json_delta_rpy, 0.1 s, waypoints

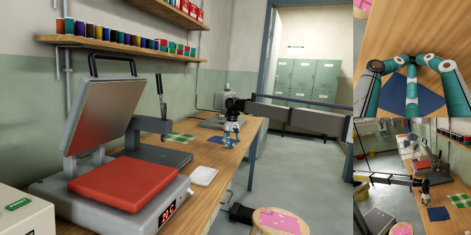R 244 -843 15, 0 0 -100, 71 -70 0, 11, tips 0 -14 147, 13 8 147, -9 5 147. Camera 1003 279 435, -35 -92 -20, -94 34 5

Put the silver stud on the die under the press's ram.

{"arm": {"position": {"x": 0.2, "y": -0.3, "z": -0.7}, "rotation": {"roll": -0.2, "pitch": 0.0, "yaw": 0.1}, "grip": 0.06, "thumb": {"thumb_x": 0.0, "thumb_y": 0.1, "thumb_z": 0.1}, "index": {"index_x": 0.4, "index_y": -0.3, "index_z": 0.1}, "middle": {"middle_x": 4.3, "middle_y": -1.4, "middle_z": -0.1}}}
